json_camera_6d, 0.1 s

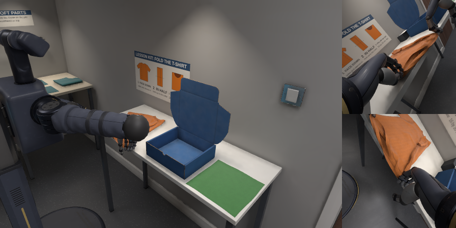R -249 193 1219, -7 96 28, 30 -24 92, 34, tips 15 23 124, 21 71 126, 4 71 125, -13 72 121, -28 74 109. L -408 76 1421, 45 78 43, -89 44 13, 0, tips 18 -47 121, 23 -59 125, 4 -55 124, -12 -54 121, -28 -56 109. Base. Camera 1549, 1 -90 -44
{"right": {"position": [-0.249, 0.193, 1.219], "rotation": [-0.951, -0.147, 0.273, 0.303, -0.244, 0.921], "gripper": 0.034, "thumb": [0.015, 0.023, 0.124], "index": [0.021, 0.071, 0.126], "middle": [0.004, 0.071, 0.125], "ring": [-0.013, 0.072, 0.121], "little": [-0.028, 0.074, 0.109]}, "left": {"position": [-0.408, 0.076, 1.421], "rotation": [0.093, 0.442, -0.892, -0.888, 0.442, 0.126], "gripper": 0.000, "thumb": [0.018, -0.047, 0.121], "index": [0.023, -0.059, 0.125], "middle": [0.004, -0.055, 0.124], "ring": [-0.012, -0.054, 0.121], "little": [-0.028, -0.056, 0.109]}, "base": [0.000, 0.000, 0.000]}

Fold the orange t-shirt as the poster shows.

{"right": {"position": [-0.250, 0.183, 1.212], "rotation": [-0.956, -0.139, 0.259, 0.285, -0.228, 0.931], "gripper": 0.035, "thumb": [0.015, 0.022, 0.124], "index": [0.021, 0.072, 0.126], "middle": [0.004, 0.072, 0.125], "ring": [-0.013, 0.073, 0.121], "little": [-0.028, 0.075, 0.109]}, "left": {"position": [-0.408, 0.076, 1.421], "rotation": [0.093, 0.442, -0.892, -0.888, 0.442, 0.126], "gripper": 0.000, "thumb": [0.020, -0.071, 0.108], "index": [0.020, -0.041, 0.118], "middle": [0.004, -0.050, 0.121], "ring": [-0.012, -0.054, 0.121], "little": [-0.028, -0.056, 0.109]}, "base": [0.000, 0.000, 0.000]}
